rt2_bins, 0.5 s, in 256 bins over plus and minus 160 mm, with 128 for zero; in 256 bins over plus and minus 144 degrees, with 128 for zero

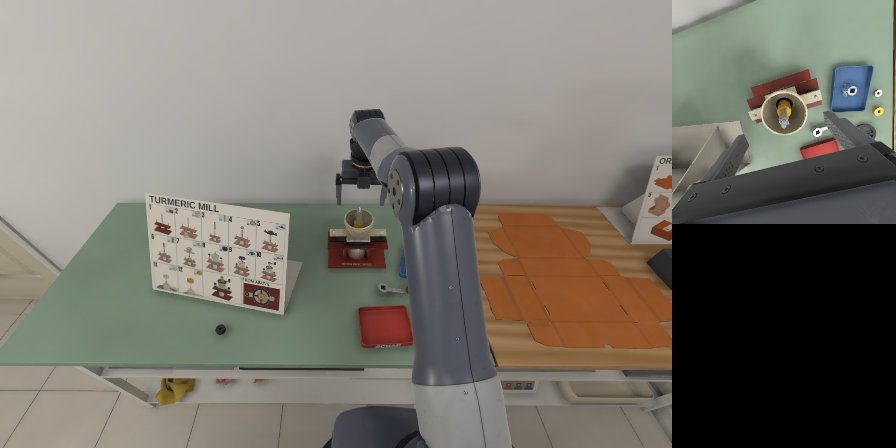R 647 159 243, 0 1 -100, 9 -100 -1, 110. Base. Camera 22 163 781, 70 7 -71, 11 -99 0

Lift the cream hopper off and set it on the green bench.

0 127 128 72 128 128 129 1 128 128 128
